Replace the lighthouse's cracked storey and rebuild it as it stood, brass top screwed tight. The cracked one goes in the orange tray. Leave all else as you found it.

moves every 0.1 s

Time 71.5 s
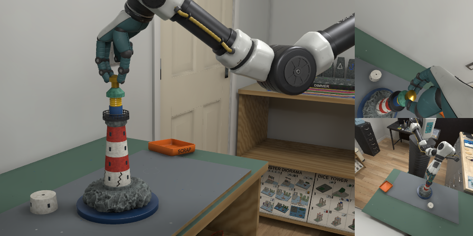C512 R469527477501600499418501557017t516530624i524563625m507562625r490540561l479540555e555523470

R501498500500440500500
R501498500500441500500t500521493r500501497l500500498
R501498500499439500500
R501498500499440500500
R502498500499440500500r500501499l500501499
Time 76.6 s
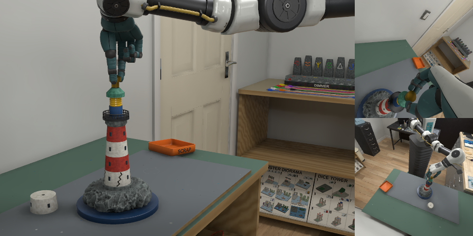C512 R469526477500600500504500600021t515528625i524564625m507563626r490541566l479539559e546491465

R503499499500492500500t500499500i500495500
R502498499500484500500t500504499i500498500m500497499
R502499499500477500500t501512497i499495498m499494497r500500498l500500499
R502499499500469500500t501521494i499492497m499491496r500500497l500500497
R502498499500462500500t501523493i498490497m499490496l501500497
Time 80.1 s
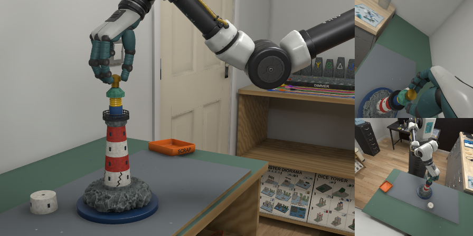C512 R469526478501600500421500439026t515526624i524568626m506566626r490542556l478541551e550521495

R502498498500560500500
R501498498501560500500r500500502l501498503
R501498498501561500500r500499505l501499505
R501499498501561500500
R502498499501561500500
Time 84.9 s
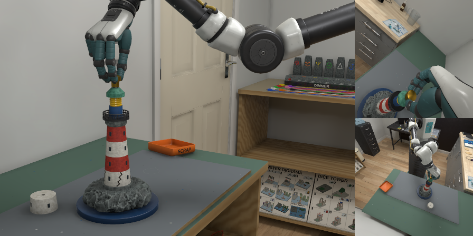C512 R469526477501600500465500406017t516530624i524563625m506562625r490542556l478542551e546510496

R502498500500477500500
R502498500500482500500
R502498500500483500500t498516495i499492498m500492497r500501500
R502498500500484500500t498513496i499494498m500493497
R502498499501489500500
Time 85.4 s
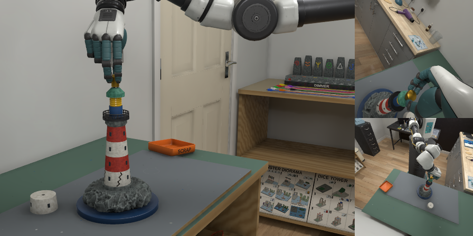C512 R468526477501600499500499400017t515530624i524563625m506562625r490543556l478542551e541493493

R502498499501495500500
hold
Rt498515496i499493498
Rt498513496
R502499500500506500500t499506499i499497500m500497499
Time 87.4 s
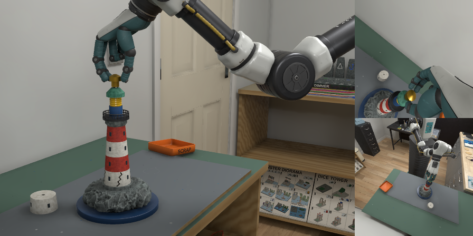C512 R469526478500600498416501555026t514526624i524567625m506568625r490541564l478539559e555523471

R502498498502554500500
R502498498501548499500
R502497499501539499500r500499501
R502497500501530500500
R502498500500523500500r500499501
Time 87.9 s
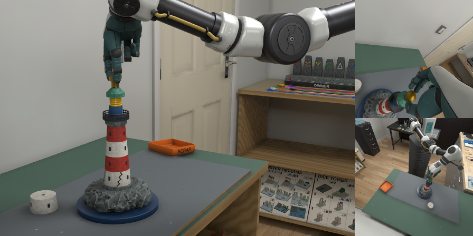C512 R469526477500600500481500598026t514526624i524567625m506568625r490541565l478539559e549504465

R501498499500520500500
R501497499500518500500
R502498499500511500500
R503498500
hold
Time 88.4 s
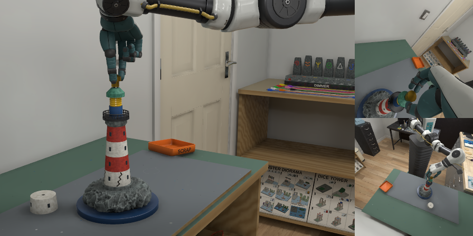C512 R468526477500600500506500600026t514526624i524567625m506568625r490540566l478539559e546490465

hold
Rt501504500i499496500m500495500
R503498499500498500500
R502498499500495500500i500496500
R502499500500492500500t500499500i500496500m500495500
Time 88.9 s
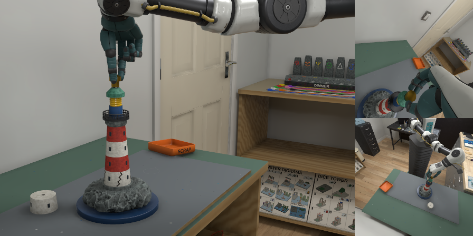C512 R468526477500600500502500600021t515528624i524564625m506564625r490540566l478539559e546492465

R502498500500485501500t500498500i500496500m501500500
R502498500500477501500t500502500i499500500
R502499499500469500500t501512497i499498499m500498498r500500499l501500499
R502499499501461500500t501519495i499493498m499492497r500500497l501500497
R503498499501457500500t501522493i499490496m499490496
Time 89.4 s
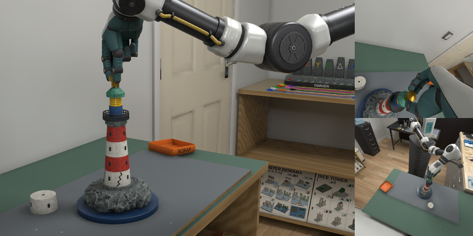C512 R468526477499600499457500591018t516529624i523563625m506563625r490540565l479539558e551512466

R502498500500450500500i499489496r500500497
R502498501500444500500i498488496m500490496r500500497l500500498
R502498501500442500500l501500498
R502498500500440500500i498489497r500500497l501501498
R501498500500439500500t499519493r500501497l500501498
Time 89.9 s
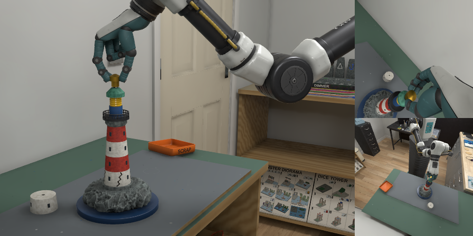C512 R469526477500600500401500514017t517530624i524562625m506562625r490540561l479540554e555527478

R501498500500440500500
R502498500499440500500t498520493r500501497l500500498
R501498500499440499500
R501498500499445499500t498519494i498489496r500501498l500501498
R502498500499451499500
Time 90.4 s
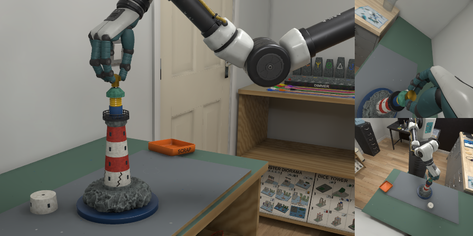C512 R469526477500600500438500421017t516530624i524562625m506562625r490541557l479541552e549518495

R502498500499457500500
R502498500499468500500r499502499
R502498500500476499500
R501498500500480499500
R501498500500481499500t499518494i498491497m500491497
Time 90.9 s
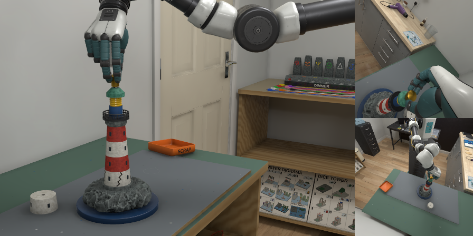C512 R469526477501600500491500400017t516530624i524562625m506562625r490543556l478542551e543500494

R502498500500486500500
Rt499520493i498489496m500490496
hold
hold
R502498500500508500500t499514496i499492498m499493497
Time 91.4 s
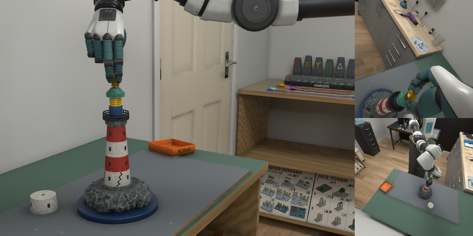C512 R469526477500600500504500400017t516530624i524562625m507562625r490543556l478542551e541491493

R502498500500515500500t500504499i500498499m500498499
R502498500500519500500t500499500i500501500m500501500
R502499500500523500500t500497500i499503500m500503500
R502499500500531500500t500497500i499503500m500503500
R502498499500536499500
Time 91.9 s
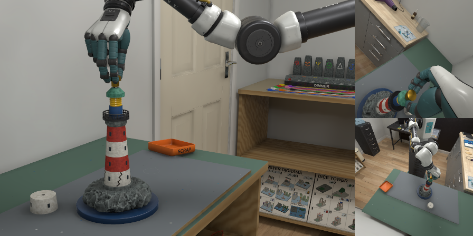C512 R468526478500600500467500406023t515528624i523566625m506566625r490543556l478542551e546510497

R502498499500541500500
R502498498500549500500
R502499498500557500500
R502498498500559500500
R502498498501558500500m500501500r500499502l500499501
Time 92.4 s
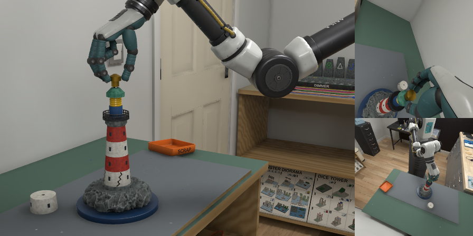C512 R469526478500600499405500468025t515527624i523567625m507567625r490543556l478542551e553526488

R501498499501560500500i500501500
R501499499501560500500r500498506l501498505
R502498498501561499500r500499504l501499504
R502498498501560499500r501497504l501498504
R501498498502554500500r500498503l500500504
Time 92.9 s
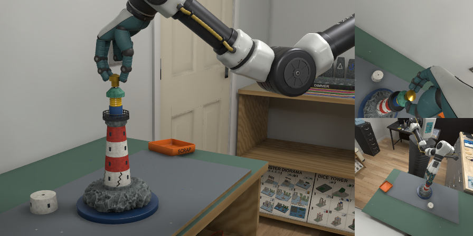C512 R469526477499600498428501569026t515526624i523568625m507568625r490541561l479539556e554521469

R501498499502549500500r500499503
R502497499501541499500r500500502
R502497499500532500500r500500502l501500501
R502498499500523500500r500501502l501500501
R502498499500520500500
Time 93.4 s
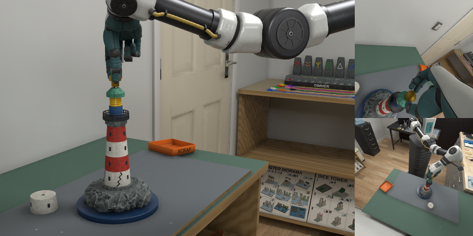C512 R469526477499600500487500599026t515526624i523568625m507568625r490539565l479539559e548502465

R502498500500519500500
R502498500500513500500
hold
hold
hold
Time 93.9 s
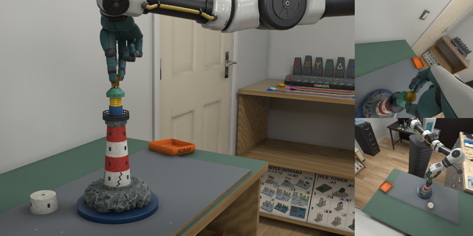C512 R468526477500600500506500600026t515526624i523568625m507568625r490540566l479539560e546490465

R502498499500499500500t500504500i500496500m500495500
R502498499500498500500
R502498499500496500500t500504500i500496500m500495500
R503499500500492500500t500499500i500495500m500495500
R502499500500485500500t500498500m500500499
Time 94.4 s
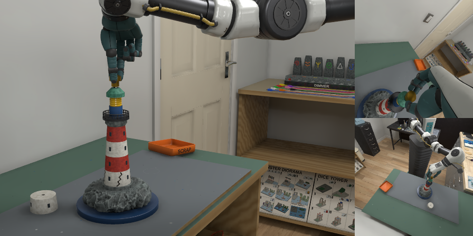C512 R469526477500600500497500600021t515527625i523563626m507562626r490540566l479539560e547495465

R502499499500478500500t500501500i501500500m500499500
R502498498500470500500t500512498i500498499m500497499r500500499l500500499
R503498499500463500500t501518495i499494497m499492497r500500497l500500497
R502498500500458500500t501522493i498489496m499489495
R502498500500451500500t501520493r500500497
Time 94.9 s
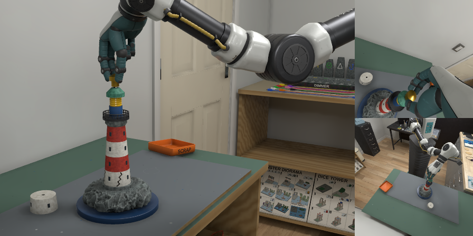C512 R469526477500600499438501579017t516530624i524563625m506562625r490540563l479539557e552516467

R502498500500444500500i498488496m500489495r500500497l501501498
R502498500500441501500l501501498
R501498500500439501500r500500497l501501498
R501498500500440500500t500519494r500500497l500500498
R501498500500441500500
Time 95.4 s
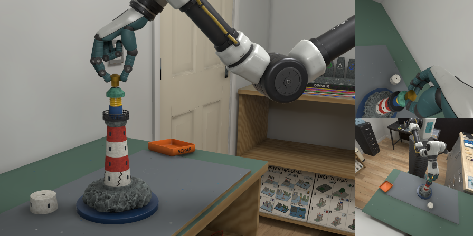C512 R469526477500600500401500484017t516530624i524562625m506562625r490540559l479540554e555527482

R502498500500440500500i498489497r500501497l500500498
R502498500499440499500
R502498500499444499500
R502498500499448499500t499520493r499501499l500501499
R502498499499456500500
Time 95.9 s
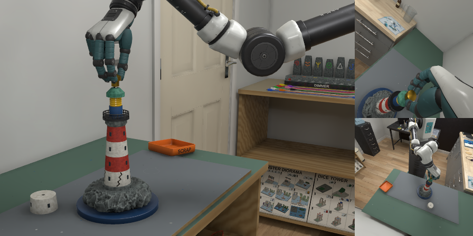C512 R468526477500600500460500408017t516530624i524562625m506562625r490541557l478541552e547514496

R502498500499467499500
R502498500500476499500r500502499l500501499
R502498500500480500500
R502498500500481500500
R503498500500486500500
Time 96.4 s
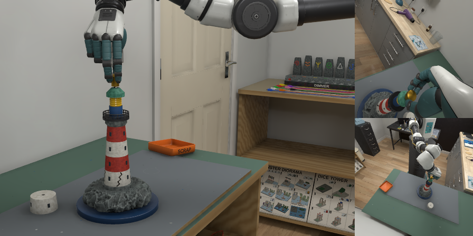C512 R468526477501600500501500400017t516530624i524562625m506562625r490543556l478542551e542495494

hold
hold
hold
R502498500500508501500t500512497i499493498m500493498
R502498500500516500500t500502500i500499500m500499500
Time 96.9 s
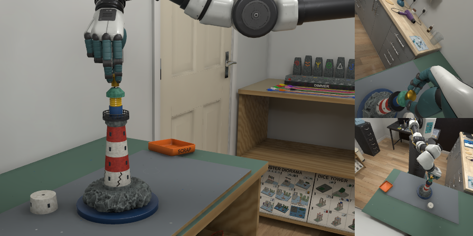C512 R468526477500600500497500400017t515530624i524562625m507562625r490543556l478542551e542494494

R502498500500519500500t500498500i500502500m500502500
R502499500500524500500t501496500i500504500m500503500
R502499499500532500500m500503499
R503498499500536500500
R502498499500542500500i500501500
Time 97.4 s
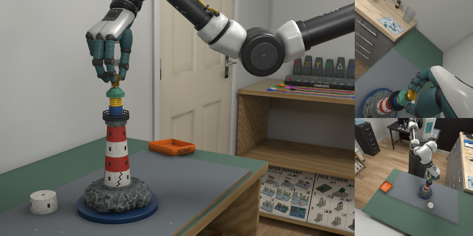C512 R469526478500600500447500415026t516526624i524567626m507567625r490543556l478542551e547514497

R502498498500550500500
R502498498500557500500
R502498498501559500500i499501500
R501499498501560500500t499500500m500501500r500499502l500500503
R501498498501560500500r500498506l500499504
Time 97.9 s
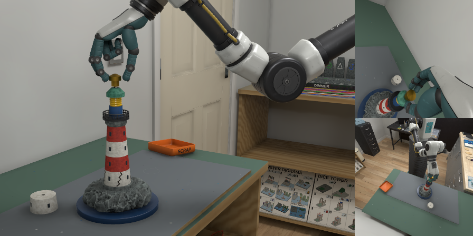C512 R469526478500600498400500502027t516526624i524568626m507567625r490543557l478542552e554527483

R501499499501561500500r500498504l501497506
R502498499501562500500r500498506l501498503
R501498498502559499500r500499505
R501498498502554499500l500500502
R501498499501548500500
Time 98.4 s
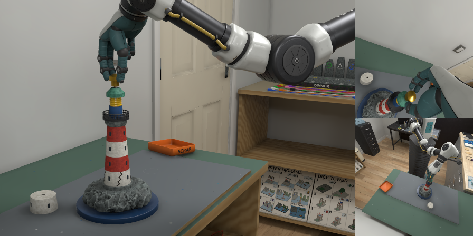C512 R469526477500600500451500587027t515526624i524568626m507568625r490540565l478540557e553516467

R502498499501540500500r500500501
R502497499501529500500r500500501l500500501
R502497499500521500500
R502498499500519500500
R502498500500519500500l501500501
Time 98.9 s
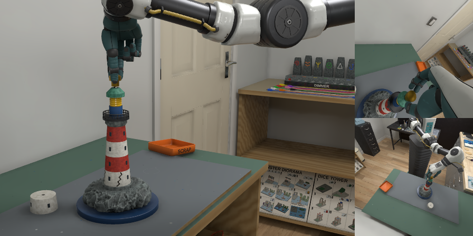C512 R469526477500600500497500600027t515526624i524568626m507568625r490540566l478540559e547498465

R502498500500515500500
Rl501499501
R503498499500502500500
hold
hold
